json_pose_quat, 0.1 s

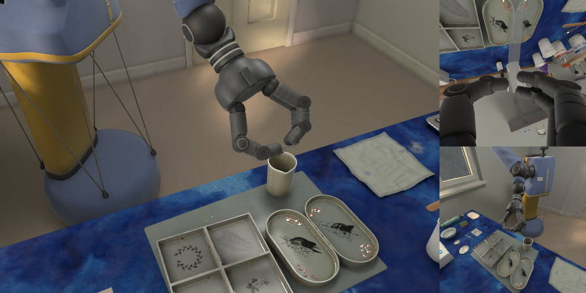R 875 -645 1036, 68 -41 -61, 68 66 31, 12, tips 0 -18 158, 15 16 160, -15 16 160. Camera 883 -1169 1496, -18 72 -67, 97 24 0
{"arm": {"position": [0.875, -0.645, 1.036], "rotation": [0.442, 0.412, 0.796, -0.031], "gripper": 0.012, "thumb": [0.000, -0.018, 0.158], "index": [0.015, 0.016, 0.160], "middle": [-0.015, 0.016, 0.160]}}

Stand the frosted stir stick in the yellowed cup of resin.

{"arm": {"position": [0.879, -0.627, 1.047], "rotation": [0.487, 0.344, 0.802, -0.034], "gripper": 0.000, "thumb": [0.000, -0.015, 0.156], "index": [0.015, 0.013, 0.159], "middle": [-0.015, 0.013, 0.159]}}
